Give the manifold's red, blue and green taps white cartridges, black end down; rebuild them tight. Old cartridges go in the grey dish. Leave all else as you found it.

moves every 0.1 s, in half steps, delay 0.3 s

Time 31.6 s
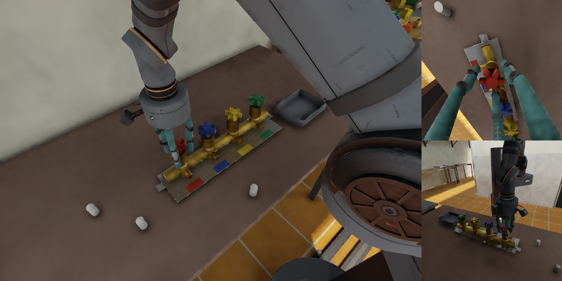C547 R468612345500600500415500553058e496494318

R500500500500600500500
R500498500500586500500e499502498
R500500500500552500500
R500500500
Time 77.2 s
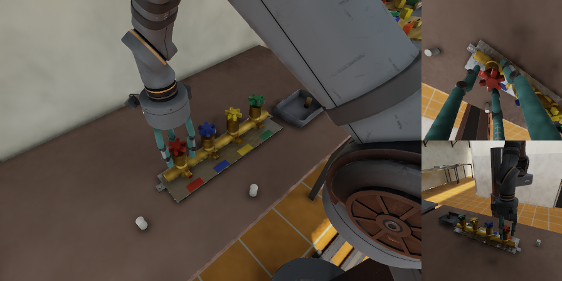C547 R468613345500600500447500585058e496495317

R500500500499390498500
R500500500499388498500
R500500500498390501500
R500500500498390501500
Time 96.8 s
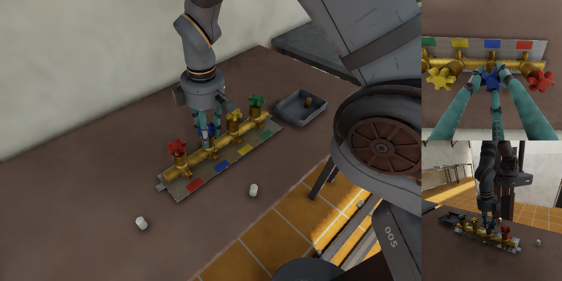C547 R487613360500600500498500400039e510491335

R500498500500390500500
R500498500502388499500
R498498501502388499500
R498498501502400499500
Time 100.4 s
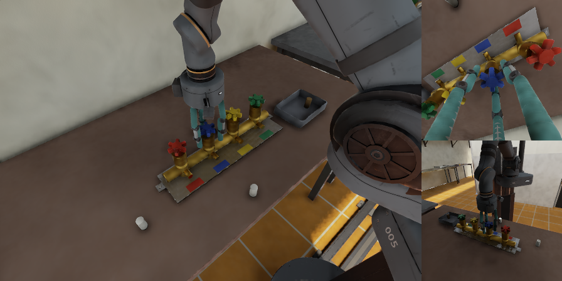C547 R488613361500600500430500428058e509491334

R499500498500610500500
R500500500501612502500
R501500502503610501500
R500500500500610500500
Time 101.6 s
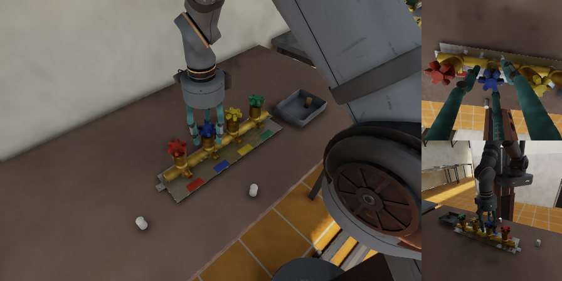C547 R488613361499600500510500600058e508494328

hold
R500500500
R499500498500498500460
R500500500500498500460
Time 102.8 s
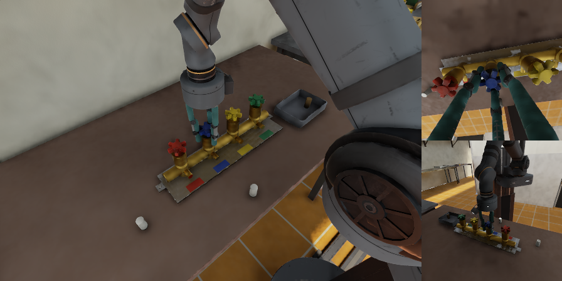C547 R487613361500600500532500595040e508495327

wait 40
R500500500500480500500
R500500500500446500500
R500500500500416500500
R500500500500398500500
R502500499499392498500
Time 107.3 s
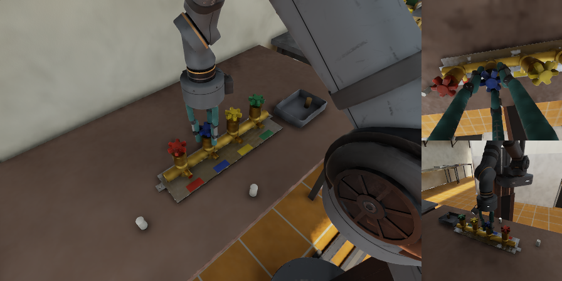C547 R487613361500600500527500596039e508495327

R502500499499390498500
R503500501500390500500
R503498501500388500500
R503498501501390497500
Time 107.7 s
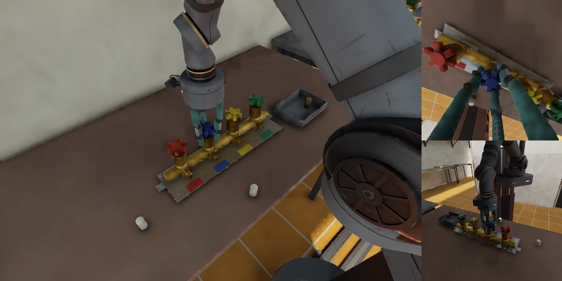C547 R487613361500600500457500590039e508494329

R503498501501390497500
R503498501502388499500
R501498502500390500500
R501498502500390500500
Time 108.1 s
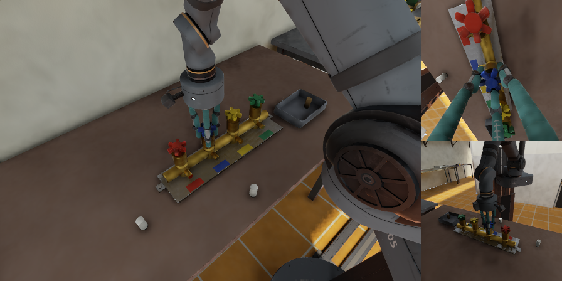C547 R487613360500600500404500529039e508493330

R501498502502388499500
R501498502502388499500
R501498502500390500500
R501498502500390500500
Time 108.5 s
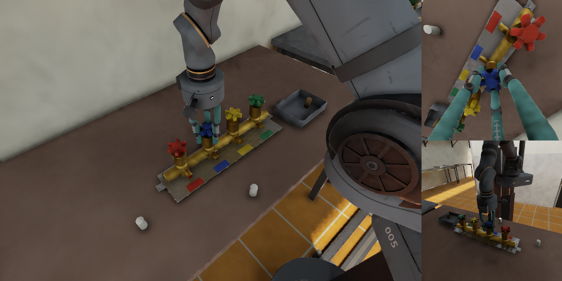C547 R487613360500600500414500449039e509492332

R501498502502388499500
R501498502502390499500
R501498502500390500500
R501498502500390500500
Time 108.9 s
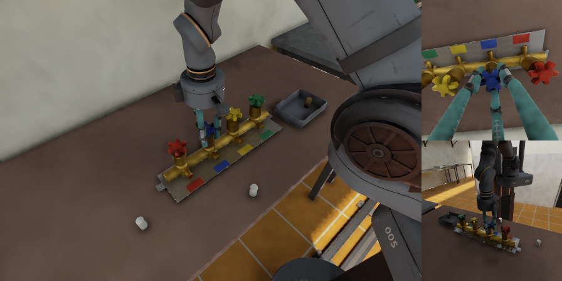C547 R488613360500600500480500402039e509491334

R501498502502388499500
R501498502502388499500
R501498502500388500500
R501498502502394499500
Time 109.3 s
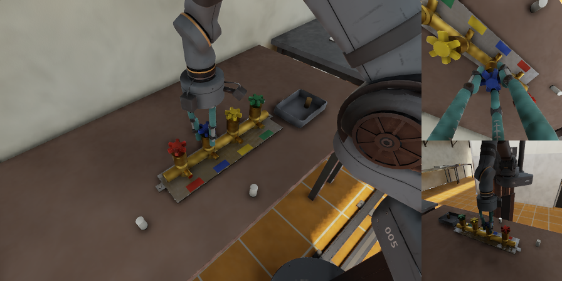C547 R488613360500600500559500419039e510491336

R501498502502404499500
R501498502500430500500
R501500502502466499500
hold
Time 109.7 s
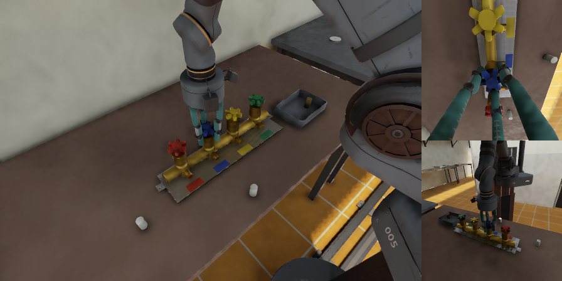C547 R488613360500600500599500488039e512490337

hold
R501500502502500499519
hold
hold
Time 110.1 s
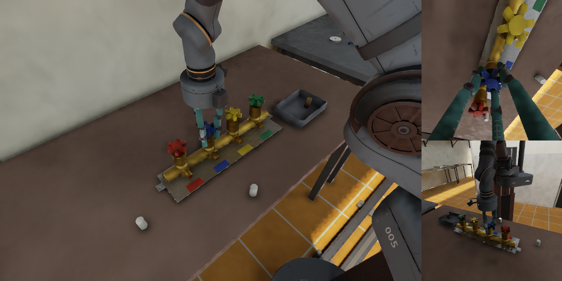C547 R488613360500600500598500520039e512491337

hold
R499500498
hold
R500500500500506500500
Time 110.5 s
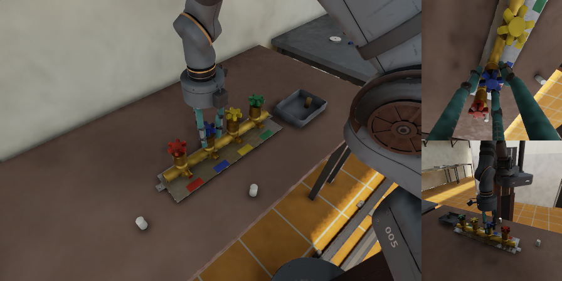C547 R488613361500600500598500520050e512491337

R500500500498538501500
R500500500498572501500
R499500498500594500500
R499500498502606499500
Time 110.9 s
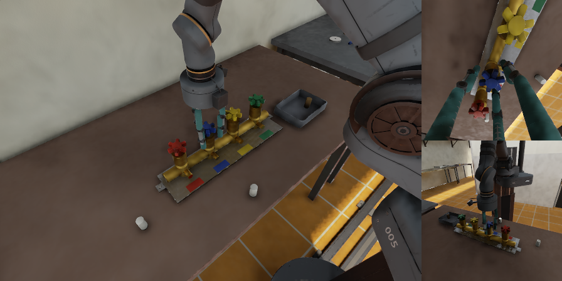C547 R488613361500600501598500518058e512491337

R500500500500610500500
R500500500500610500500
R500500500500610500500
R500500500500610500500
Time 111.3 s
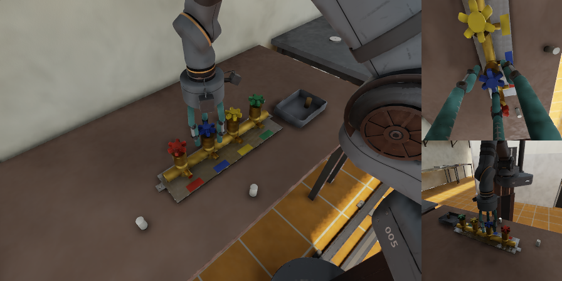C547 R487613361500600500589500455058e511490336

R500500500500610500500
R500500500500612500500
R500500500502610499500
R500500500502610499500
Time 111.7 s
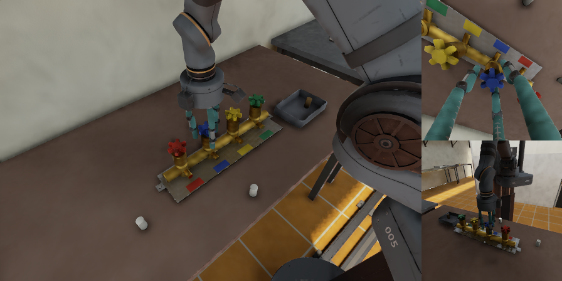C547 R488613361500600500527500404058e510491335

R500500500500610500500
R500498500501610502500
R500498500501612502500
R500500500500610500500
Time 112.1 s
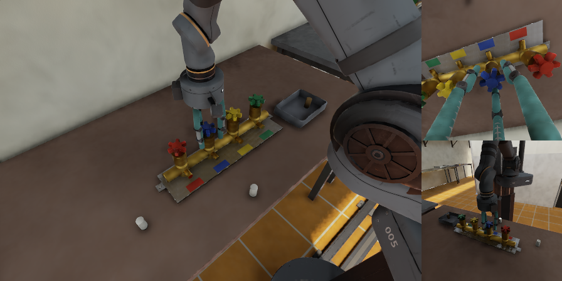C547 R488613361500600500447500415058e509491333

R500500500500610500500
R500500500502610499500
R500500500500610500500
R500500500500610500500
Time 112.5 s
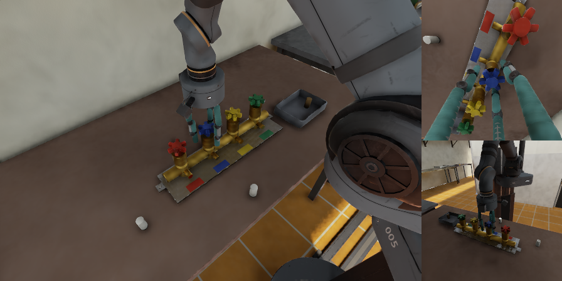C547 R488613361500600500402500483058e509492332

R500500500500610500500
R500500500502612499500
R500500500502612499500
R500500500500610500500
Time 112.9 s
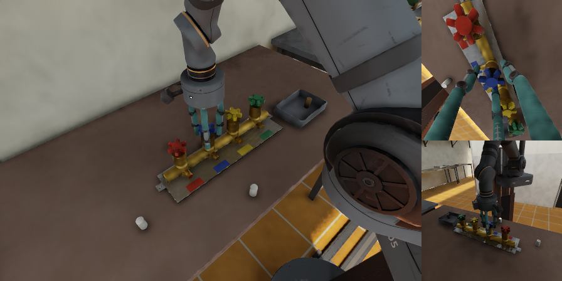C547 R488613361500600500420500560058e508493330

R500500500500600500500e499502498
R500500500500584500500
R500500500500550500500
R500500500500518500500
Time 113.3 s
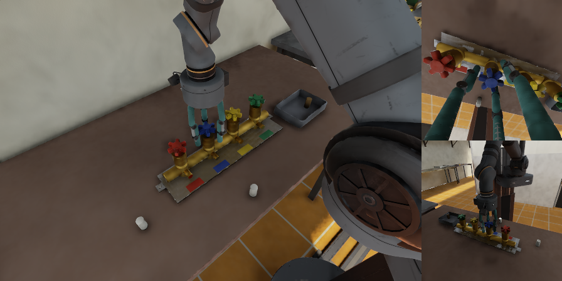C547 R488613361500600500492500600058e508494327

hold
hold
R500500500500498500460
R500500500500500500460
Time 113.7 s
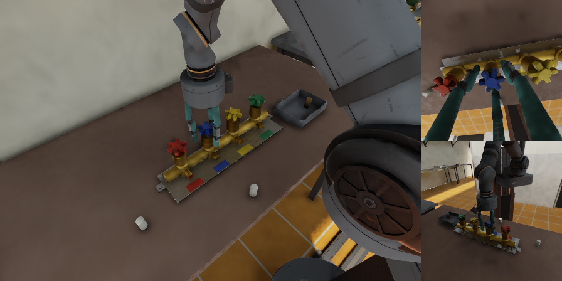C547 R488613361500600500532500595058e508494327

R500500500500500500460
R500500500500500500460
R500500500500500500460
R500500500502500499460
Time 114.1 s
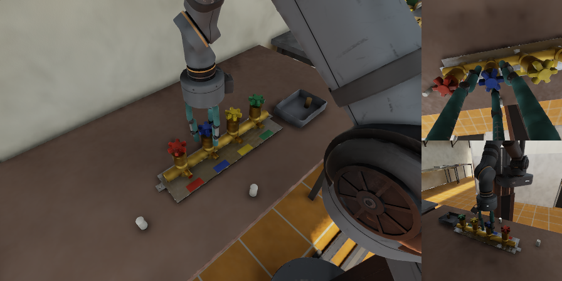C547 R488613361500600500532500595047e508494327

hold
hold
R501500502500480500500
R501500502500444500500
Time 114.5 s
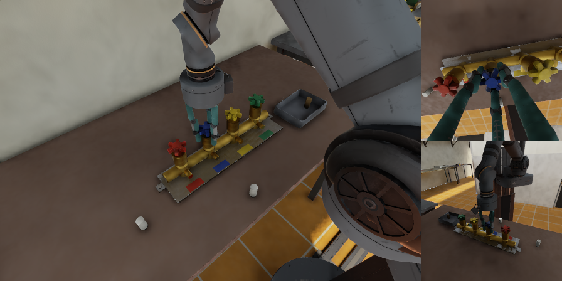C547 R487613360500600500532500595039e508494327

R501500502500416500500
R501500502500400500500
R501500502500390500500
R501500502500390500500
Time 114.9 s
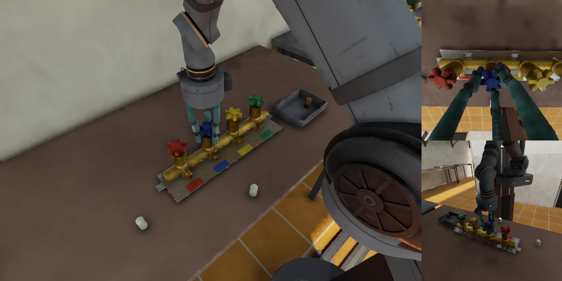C547 R487613360500600500505500600039e508494327

R501500502500388500500
R501500502499388498500
R501500502499390498500
R501500502500390500500
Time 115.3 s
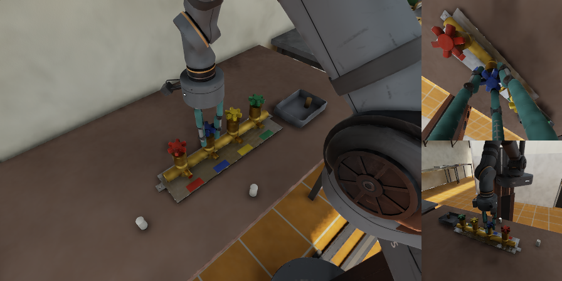C547 R487613360500600500432500573039e508493329

R501500502500390500500
R501500502502390499500
R501500502502390499500
R501500502502388499500
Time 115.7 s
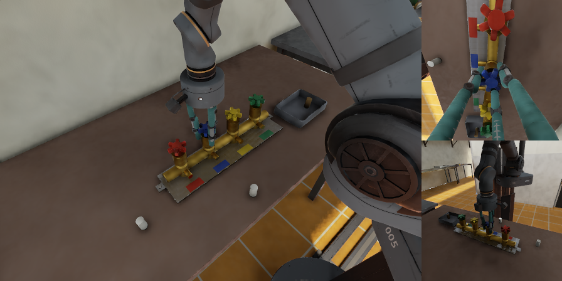C547 R487612360500600500400500498039e508492331

R501500502502390499500
R501500502502388499500
R501500502502388499500
R501500502502390499500
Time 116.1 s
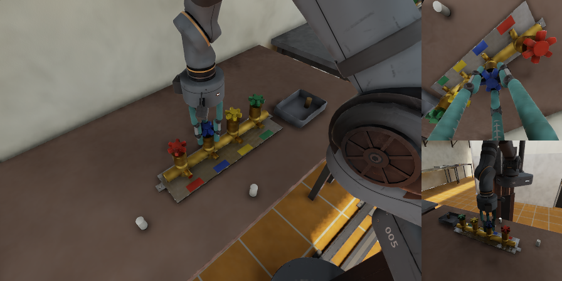C547 R487612360499600500434500425039e509491333

R501500502502390499500
R501500502502390499500
R501500502502388499500
R501500502502388499500
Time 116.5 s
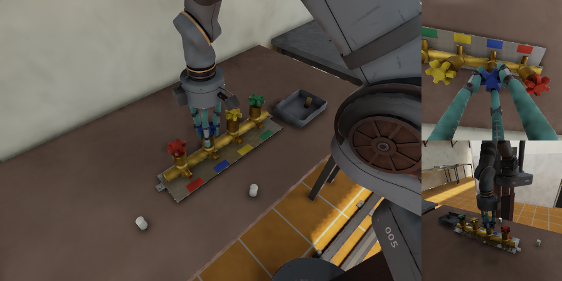C547 R487612360500600500511500401039e510490335

R501500502502390499500
R501500502502390499500
R501500502502394499500
R501500502502404499500
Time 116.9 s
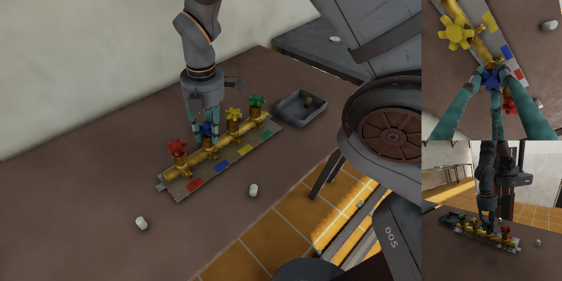C547 R487612360500600500581500441039e511490336

R501500502502430499500
R501500502500466500500
hold
hold
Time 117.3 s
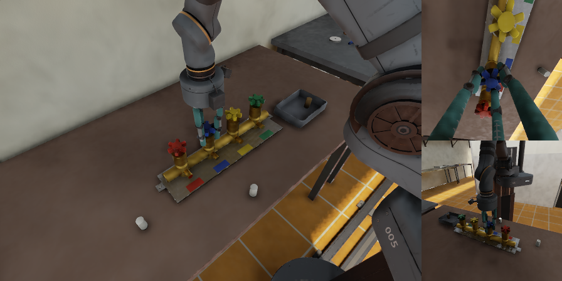C547 R488612360500600500599500512039e512490337

hold
R500500500502502499519
hold
hold
R500500500500500500500
